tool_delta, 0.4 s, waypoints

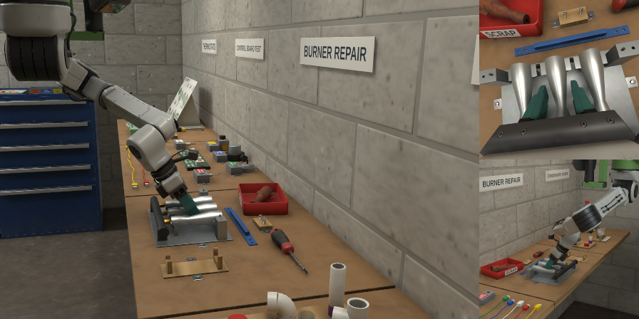R -122 442 1247, 53 84 13, 25 0 -97, 45. Base. Camera 481, 0 23 97, 100 -1 0

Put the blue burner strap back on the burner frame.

R540502457506494486487 B500500500
